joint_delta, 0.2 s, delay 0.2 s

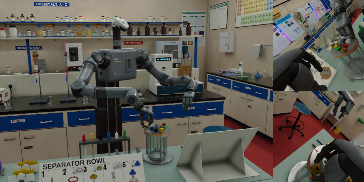R joints 28 51 -46 108 71 -55 -27, 515 -109 214, 0 0 -100, 31 95 0, 16, tips 15 24 123, 25 68 125, 6 45 69, -13 40 63. L joints 16 42 -15 100 83 -57 -44, 590 185 281, 17 -30 -94, -47 81 -35, 19, tips 16 -22 123, 26 -71 125, 6 -44 74, -13 -41 66. Torso joints 829. Base. Camera 1611 -1080 730, -76 62 -20, 63 77 -2

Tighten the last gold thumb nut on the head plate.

R545485495446615441321500t501500500i500500500m500500505r500500504 Lt500500500i500500500m500500499r500500500 B500500500
